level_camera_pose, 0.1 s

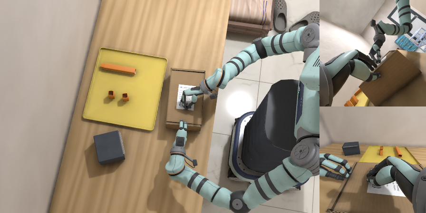R 80 1696 525, -26 71 -66, -93 0 36, 0, tips 12 33 104, 18 41 105, 4 38 103. L 67 1707 445, 8 68 73, -8 73 -68, 16, tips 13 -25 105, 18 -53 106, 3 -53 105. Base. Camera 2567, -2 95 30, 100 2 0
R520924381474571434407500536000t500500500i500500500m500500500 L517927361508568573492573432016t500500500i500500500m500500500 B500500500

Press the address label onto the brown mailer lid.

R520921382475570434407500536000t500503499i500498500m500503502 L516925361508568573493573432019t500502500i500497500m500497500
